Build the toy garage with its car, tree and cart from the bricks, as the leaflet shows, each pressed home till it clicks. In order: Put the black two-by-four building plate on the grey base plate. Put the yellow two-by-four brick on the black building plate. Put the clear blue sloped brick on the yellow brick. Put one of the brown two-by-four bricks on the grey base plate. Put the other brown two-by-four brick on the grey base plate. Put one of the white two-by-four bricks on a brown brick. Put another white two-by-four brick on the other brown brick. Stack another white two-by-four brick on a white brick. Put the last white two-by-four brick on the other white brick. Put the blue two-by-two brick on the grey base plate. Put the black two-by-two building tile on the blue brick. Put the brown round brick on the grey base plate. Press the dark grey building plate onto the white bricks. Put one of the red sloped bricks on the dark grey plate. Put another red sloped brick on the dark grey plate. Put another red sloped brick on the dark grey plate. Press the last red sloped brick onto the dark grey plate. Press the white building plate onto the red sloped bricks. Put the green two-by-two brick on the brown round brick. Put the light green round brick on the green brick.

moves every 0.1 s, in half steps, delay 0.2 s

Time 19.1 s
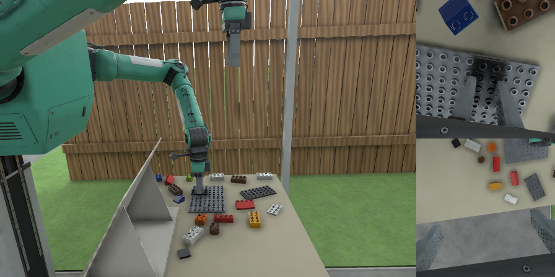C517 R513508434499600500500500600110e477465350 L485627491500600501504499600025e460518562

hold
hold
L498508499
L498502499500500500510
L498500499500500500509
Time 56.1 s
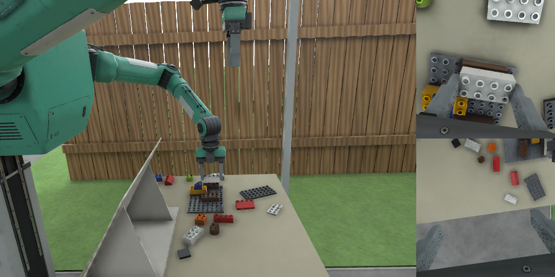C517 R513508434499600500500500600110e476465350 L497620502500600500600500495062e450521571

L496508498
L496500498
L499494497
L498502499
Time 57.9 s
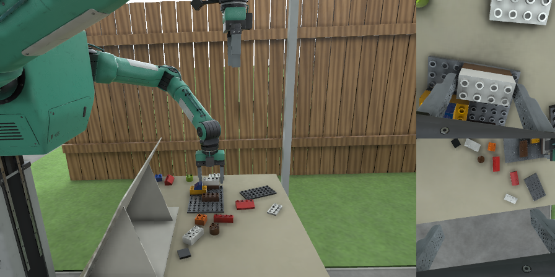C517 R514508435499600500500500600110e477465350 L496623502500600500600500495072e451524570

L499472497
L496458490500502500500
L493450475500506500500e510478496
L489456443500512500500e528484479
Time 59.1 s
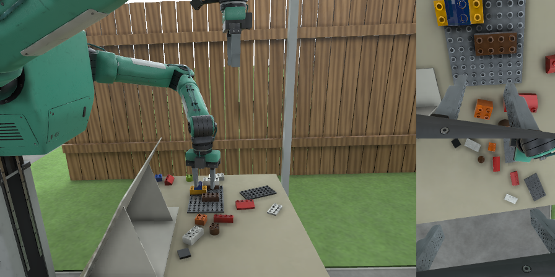C517 R513508434499600500500500600110e476465350 L489611462500600500594500467047e471524545

L478510378500524500500e541520387
L477520389500522500500e529526395
L480528409498520499500e516530409
L485536442498512499500e506528440
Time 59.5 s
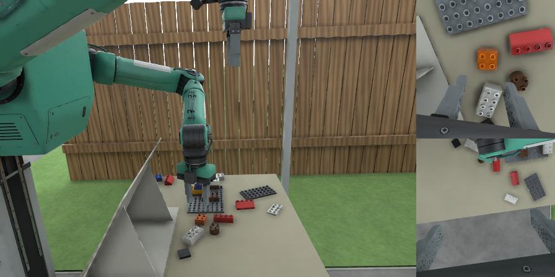C517 R513508434499600500500500600110e476465350 L484613437500600501587500450047e480528522

L491538470498506499500
L496528490
L497516497
L499506502500500500500
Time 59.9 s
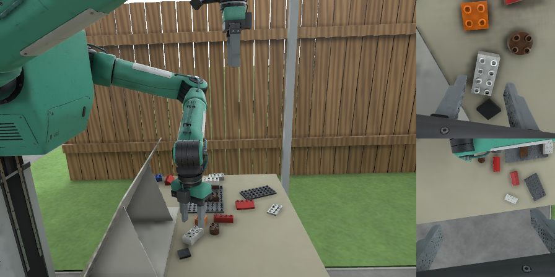C517 R513508434499600500500500600110e476465350 L482619426500600501583500444047e481532513

hold
hold
L498498499
L498500499
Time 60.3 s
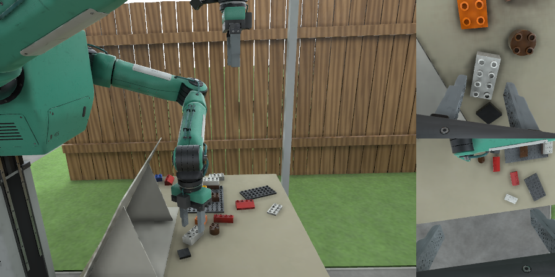C517 R513508434499600500500500600110e476465350 L481622426500600500582500443047e481534513

L497510501
L496522500
L496528500
L496528500
L497520501
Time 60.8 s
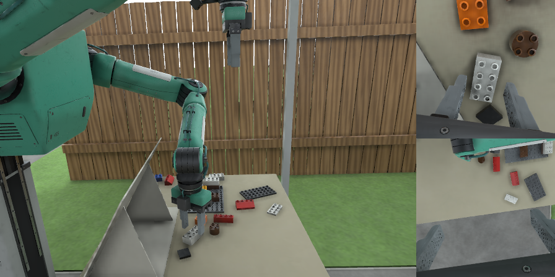C517 R513508434499600500500500600110e476465350 L481624425500600500582500443047e480536512

L497510501500500500460
L499502502500500500460
L498500499500500500460
L498500499500500500469
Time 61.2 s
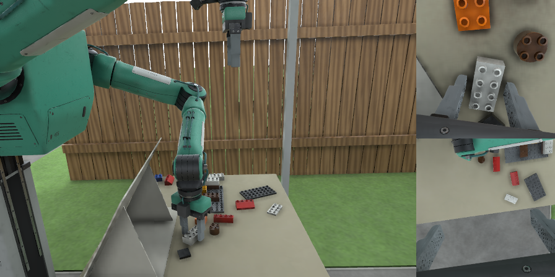C517 R513508434499600500500500600110e476465350 L481629425500600500582500443036e479538512

L498496499
L497484501
L499470502500502500500
L502458512500506500500
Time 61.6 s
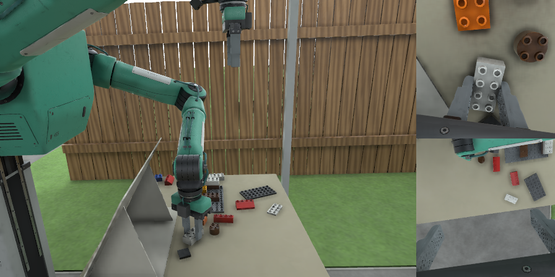C517 R513508434499600500500500600110e476465350 L481628425500600500582500443030e479538512

L504452526500514500500
L512458553500530500500
L520470582500546500500e496452572
L526480609500560500500e485450592
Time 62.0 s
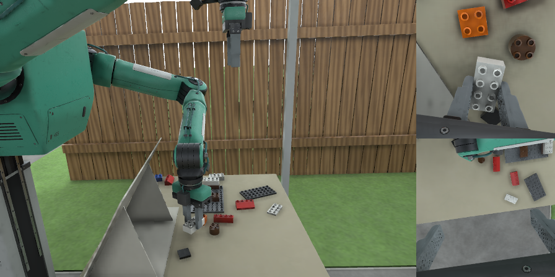C517 R513508434499600500500500600110e476465350 L482620429500600500578500437030e480533515

L530486625500568500500e476450598
L529488632500572500500e467448603
L529490627500572500500
L526492613502564501500
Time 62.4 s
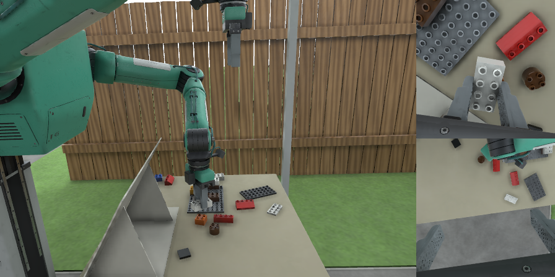C517 R513508434499600500500500600110e476465350 L488616452500600500543500410030e477523533

L523496594503552499500
L515508563501536498500
L507518540500522500500
L502520516500510500500
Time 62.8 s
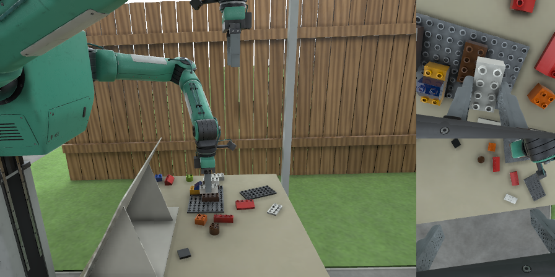C517 R513508434499600500500500600110e476465350 L494616475500600500502500400030e469515551

L501514503
L499508497
hold
L496498498
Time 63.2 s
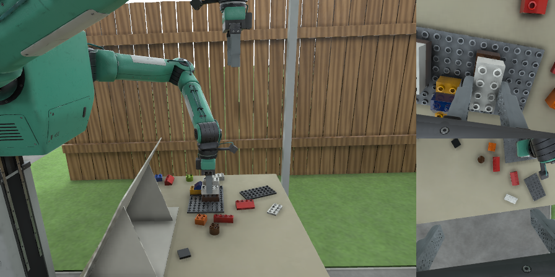C517 R513508434499600500500500600110e476465350 L495619478500600500495500400030e467516554

hold
L498498499
L499502502
L501506503
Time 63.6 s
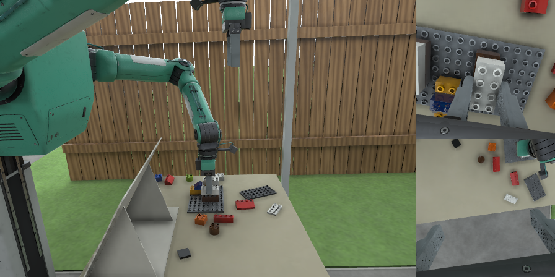C517 R513508434499600500500500600110e476465350 L494620478500600500496500400030e467517554

L499508502
L498508499
L498502499
L496496498
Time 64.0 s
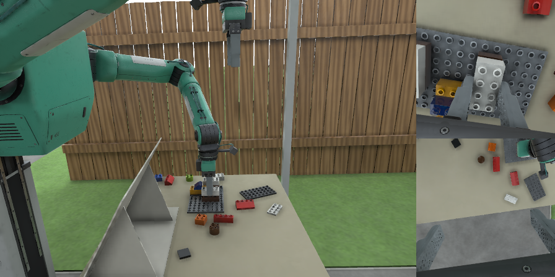C517 R513508434499600500500500600110e476465350 L495621479500600500496500400030e467517554

L496502498
L496512500e506502490
L495518502e503508493
L495524502e503512493
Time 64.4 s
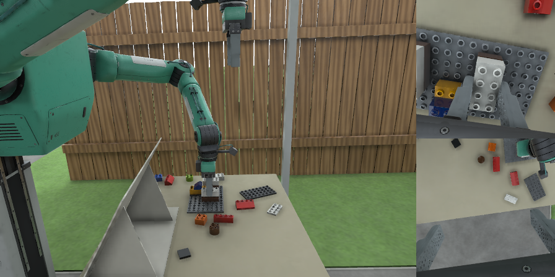C517 R513508434499600500500500600110e476465350 L494622479500600500496500400030e467518554

L494524504e503514493
Le502510494
hold
hold
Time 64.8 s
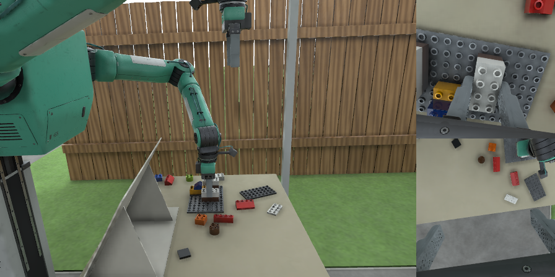C517 R513508434499600500500500600110e477466350 L494623479501600499495499400031e468518553

L496508500
L498500499501500503510
L498498499
hold
L496496498
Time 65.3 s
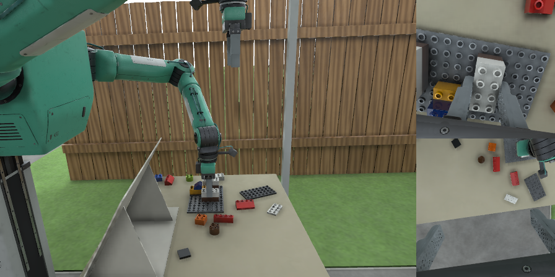C517 R513508434499600500500500600110e477465350 L495623479500600500495500400041e468518553

L496494498
L498484499
L499474502
L499462508
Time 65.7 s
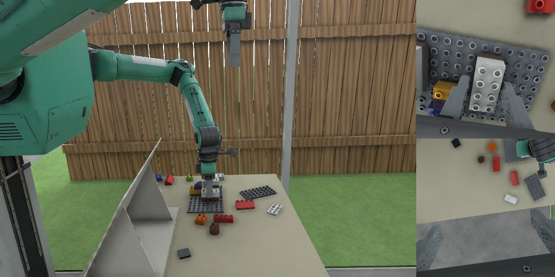C517 R513508434499600500500500600110e476465350 L494623479499600500495500400040e468517553

L497456518
L499460545
L497470568501500498500
L497484570
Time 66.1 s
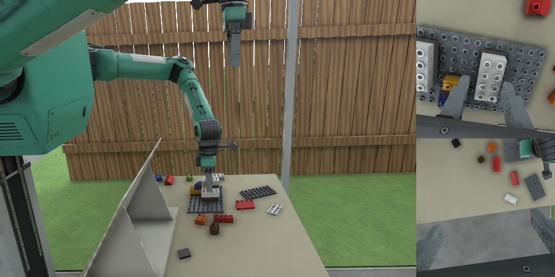C517 R513508434499600500500500600110e476465350 L494616481499600500495500400040e466513556

L497490553
L499496532
L500498515
L498498506
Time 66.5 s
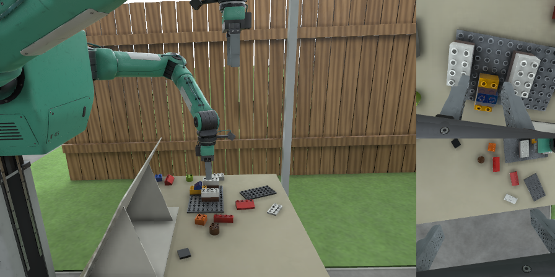C517 R513508435499600500500500600110e476465350 L494612495500600500495500400040e457510567

hold
hold
hold
L499498497 B497503500
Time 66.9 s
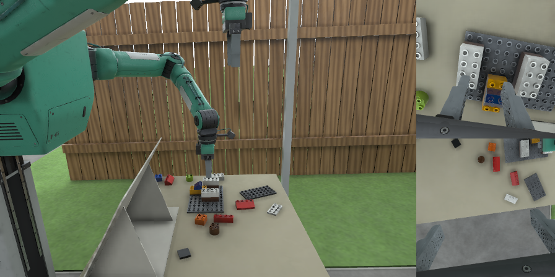C517 R513508434499600500500500600110e476465350 L494612496500600500496500400040e456510568

B489512500
B480523501
B475527501
B479523501
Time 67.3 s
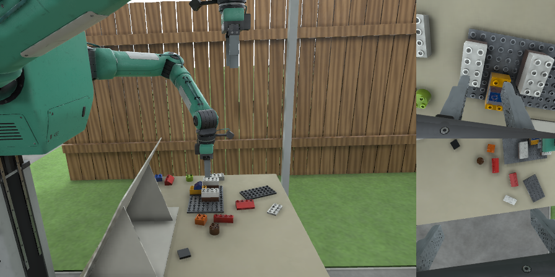C517 R512508436499600500500500600110e475465352 L492612498500600500495500400040e454510570

B490511500
hold
hold
hold
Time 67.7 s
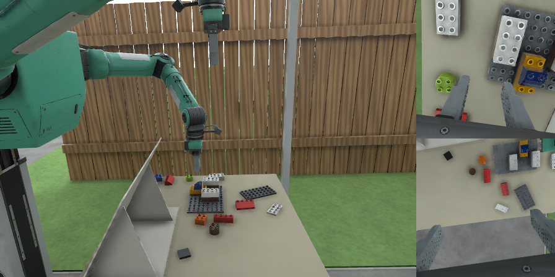C517 R501507448500600499499501600110e467465361 L483611509501600499496499400040e446510579

hold
hold
hold
hold
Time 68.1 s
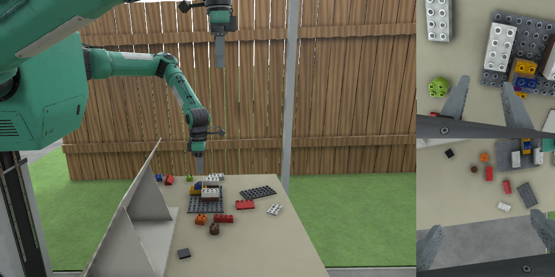C517 R504508444499600500500500600110e467465360 L485612507500600500496500400040e447510578

hold
hold
hold
L505500509
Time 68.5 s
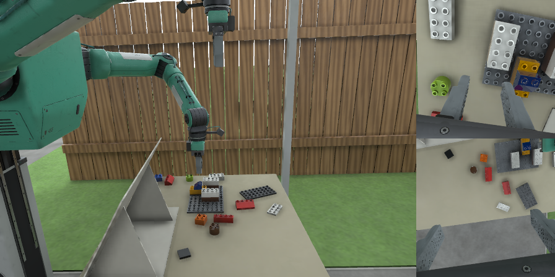C517 R504508445499600500500500600110e467465361 L485612507500600500496500400040e447510578

L516504520500498500500
L534512538500494500500
L551518554500490500500
L561520567500490500500
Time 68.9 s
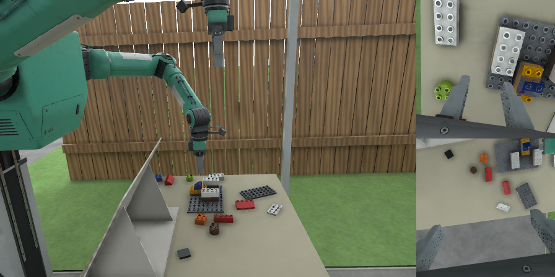C517 R504508445499600500500500600110e467465361 L487613510500600500497500400040e446510579

L561522567500490500507
L544522551500492500500
L525522528
L511518511501498498500
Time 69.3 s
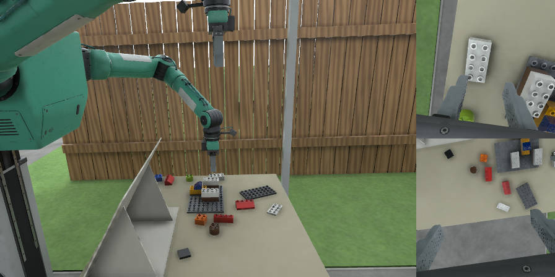C517 R504508445499600500500500600110e467465361 L500618523499600500504500400048e445512580

L502512501e511502489
L498506499e508502492
Le504504495
hold
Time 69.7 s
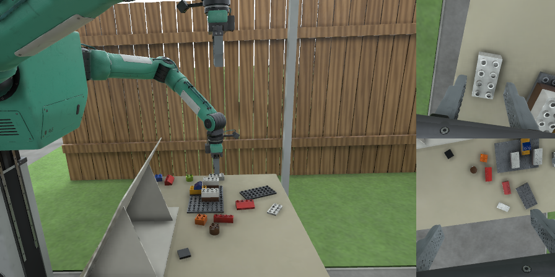C517 R504508445499600500500500600110e467465361 L503621526500600500505500400047e445514579

hold
hold
hold
L497496497
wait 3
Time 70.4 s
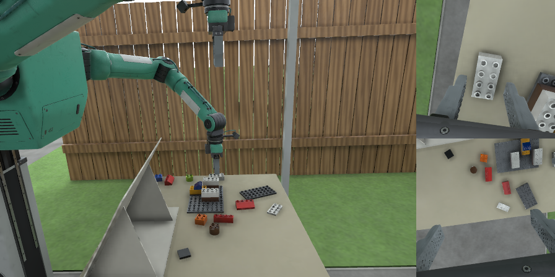C517 R504508445499600500500500600110e467465361 L502622526500600500505500400047e445514579

L496510498
L496524498
L496530498
L498526499
L496518498
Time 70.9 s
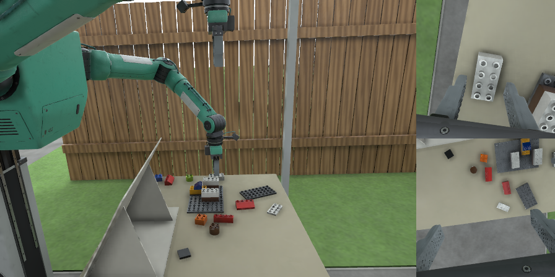C517 R504508445499600500500500600110e467465361 L502624526500600500505500400047e446516578

L499510497
hold
hold
hold
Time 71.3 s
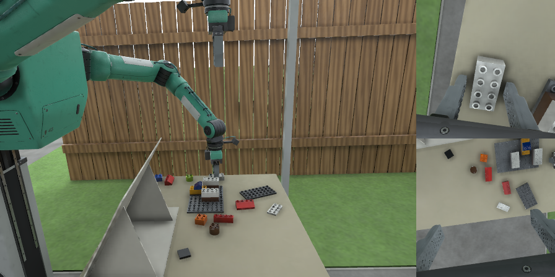C517 R504508445499600500500500600110e467465361 L502629526500600500505500400047e447518577

L496498498500500500460
L496498498500500500460
L498498499502500501460
L498496499502500501490
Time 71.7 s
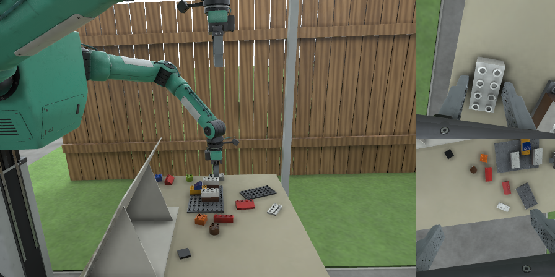C517 R504508445499600500500500600110e467465361 L502629525500600500505500400032e447518577

L498490499501500498490
L498478499501500498490
L497462492500502500500e501482503
L494444482e500474504
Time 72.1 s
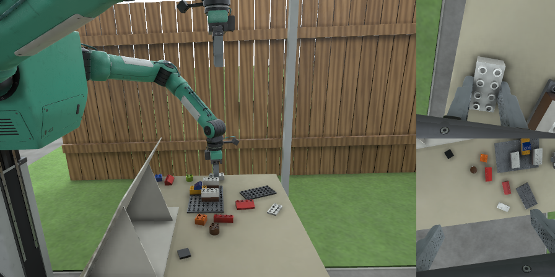C517 R504508445499600500500500600110e467465361 L502627526500600500505500400030e446517578

L488438460500504500500e508472497
L479436431500508500500e520472484
L474446413500512500500
L474458413500510500500
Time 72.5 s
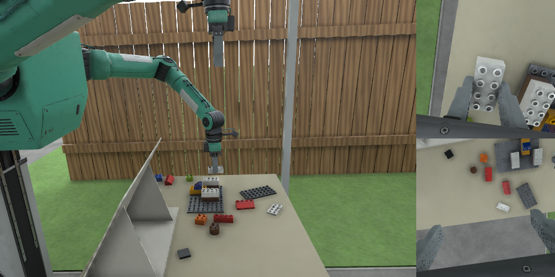C517 R504508445499600500500500600110e467465361 L500616518500600500502500400030e447511578

L477478430500508500500
L484498454
L492510477499502502500
L495512491
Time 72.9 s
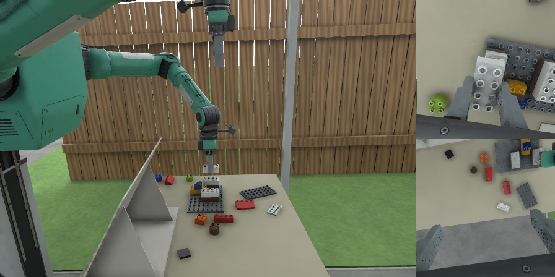C517 R504508445499600500500500600110e467465361 L496610504500600501496501400030e451510574

L497508497
L498504499
hold
hold
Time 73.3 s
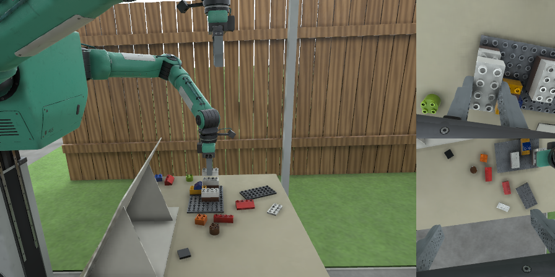C517 R504508445499600500500500600110e467465361 L495613503499600500496500400030e453511572

hold
L499510497
L499520497
L498522499
L498514499
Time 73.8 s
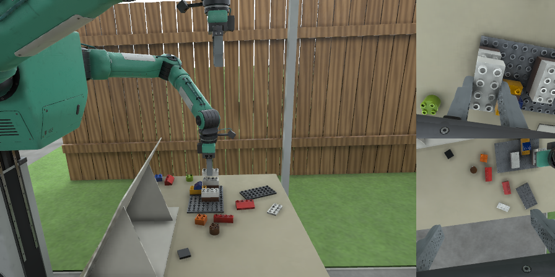C517 R504508445499600500500500600110e467465361 L495614503500600500496500400030e453512572

L498502499
L496494498
L498502499e504498495
L498514499
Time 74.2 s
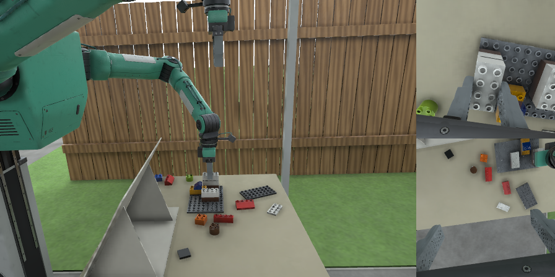C517 R504508445499600500500500600110e467465361 L495617503499600500496500400030e453514571

L499520497
L498526499
L498524499
hold
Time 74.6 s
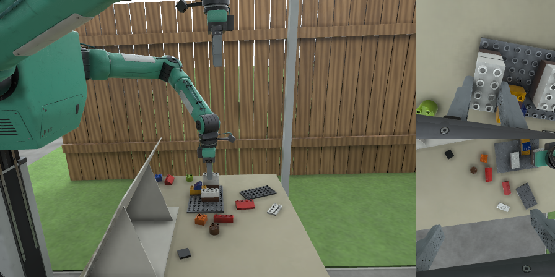C517 R503508445499600500500500600110e467465361 L495618503500600500496500400030e454514570

hold
hold
L496508498
L496500498500500500510
hold
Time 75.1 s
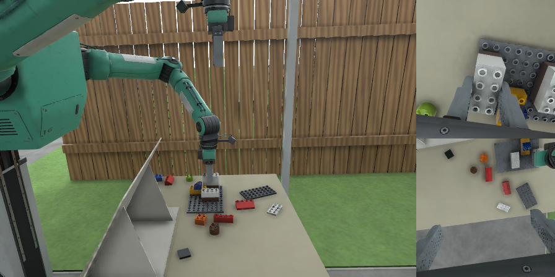C517 R504508445499600500500500600110e467465361 L495619503500600500496500400031e454514570

hold
hold
L496494498
L498484499
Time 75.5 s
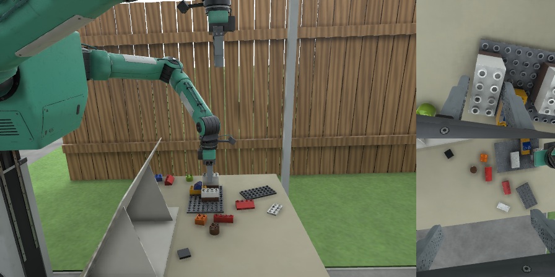C517 R504508445499600500500500600110e467465361 L496619503500600500496500400041e454515570

L498472499
L492462499
L478460500
L446468504500504500500e483482521
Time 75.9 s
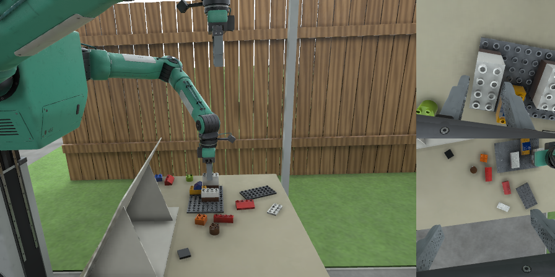C517 R504508445499600500500500600110e467465361 L495617503500600500495500400041e453513571

L418478509500504500539e472484531
L393490512500506500500e463494537
L382498513500506500500
L375504513500506500500
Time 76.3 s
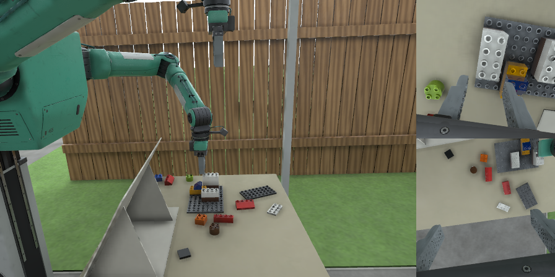C517 R504508445499600500500500600110e467465361 L483610504500600500493500400065e446509579

L375506513500506500500
L374508512502506501500
L377512514502506501500e446532536
L390524510500506500500e449542529
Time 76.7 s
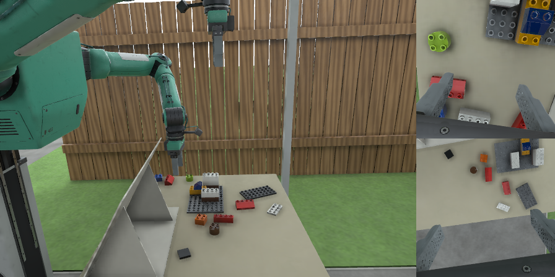C517 R504508445499600500500500600110e467465361 L460611507500600500489500401080e438510586

L407534511500506500500
L439538507e475536507
L469538502e484536502
L489528500e491526501
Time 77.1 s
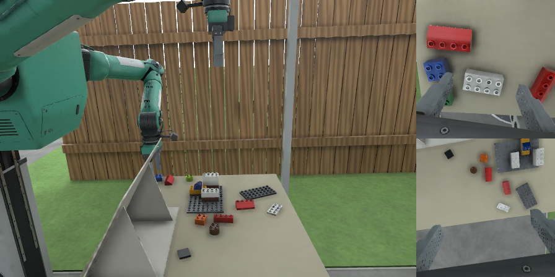C517 R504508445499600500500500600110e467465361 L437615510501600500485500401080e428518592

L496516498
L499506497
hold
hold
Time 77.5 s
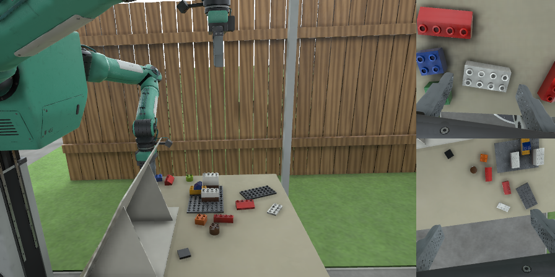C517 R504508445499600500500500600110e467465361 L433621510500600500485500401080e425523592

hold
L498510499
L496522498
L494528498
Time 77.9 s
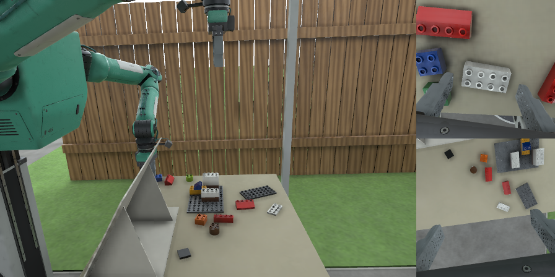C517 R504508445499600500500500600110e467465361 L433622510500600500485500401080e425524592

L496524498
L498518499
L499510497500500500460
L499502497500500500460
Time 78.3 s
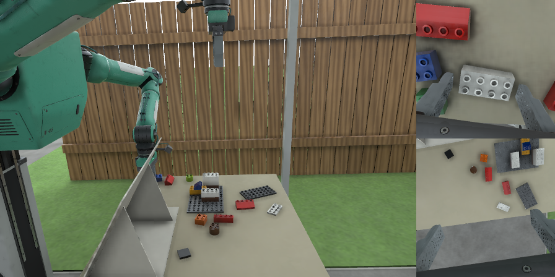C517 R504508445499600500500500600110e467465361 L433628510500600500485500401080e426527590

L498500499500500500460
L498498499500500500490
L498496499500500500490
L498484499500500500490
L499470497
